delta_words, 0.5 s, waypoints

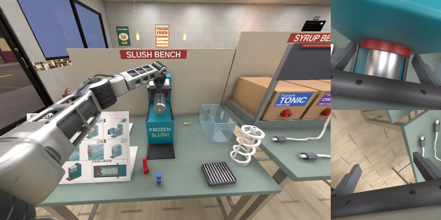R 444 219 46, 20 90 40, 13 -42 90, 102. L -37 264 662, -2 83 55, 100 0 5, 110. Base. Head 27 30. Camera 505, 0 49 87, 100 0 0

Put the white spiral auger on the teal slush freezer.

R left 17 down 1 away 56 ccw 8 tipright 8 L up 21 near 10 tipaway 0 B500500500
